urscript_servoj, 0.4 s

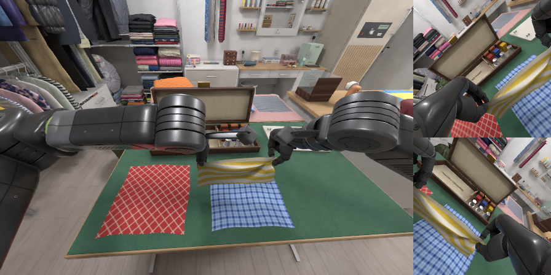R joints 91 61 -55 132 73 -96 58, 431 -218 961, -1 -1 -100, 99 11 -1, 0, tips 15 37 123, 17 52 123, 7 45 63, -10 43 56, -22 42 51. L joints 109 20 -78 119 68 -100 88, 435 -3 960, -1 -1 -100, -99 11 1, 0, tips 16 -42 123, 24 -54 126, 6 -52 123, -11 -43 56, -22 -42 51. Torso joints 179. Base. Head -3 30. Camera 170 -2 1270, 77 -5 -64, -5 -100 1
servoj([1.5841, 1.0722, -0.9539, 2.3115, 1.2666, -1.6712, 1.0160]) # right
rq_move(255) # right
set_thumb([0.015, 0.037, 0.123]) # right
set_index([0.017, 0.052, 0.123]) # right
set_middle([0.007, 0.045, 0.063]) # right
set_ring([-0.010, 0.043, 0.056]) # right
set_little([-0.022, 0.042, 0.051]) # right
servoj([1.8988, 0.3541, -1.3593, 2.0724, 1.1833, -1.7377, 1.5382]) # left
rq_move(255) # left
set_thumb([0.016, -0.042, 0.123]) # left
set_index([0.024, -0.054, 0.126]) # left
set_middle([0.006, -0.052, 0.123]) # left
set_ring([-0.011, -0.043, 0.056]) # left
set_little([-0.022, -0.042, 0.051]) # left
set_torso([0.179])
set_base([0.000, 0.000, 0.0000])
set_head([-0.0505, 0.5239])

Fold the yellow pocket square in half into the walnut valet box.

servoj([1.5849, 1.0704, -0.9539, 2.3115, 1.2669, -1.6725, 1.0173]) # right
set_thumb([0.017, 0.054, 0.117]) # right
set_index([0.019, 0.039, 0.117]) # right
set_middle([0.007, 0.044, 0.063]) # right
set_ring([-0.011, 0.043, 0.056]) # right
set_little([-0.021, 0.041, 0.051]) # right
servoj([1.8987, 0.3561, -1.3590, 2.0740, 1.1838, -1.7379, 1.5375]) # left
set_thumb([0.017, -0.055, 0.117]) # left
set_index([0.021, -0.043, 0.121]) # left
set_middle([0.005, -0.048, 0.120]) # left
set_base([0.000, 0.001, -0.0009])
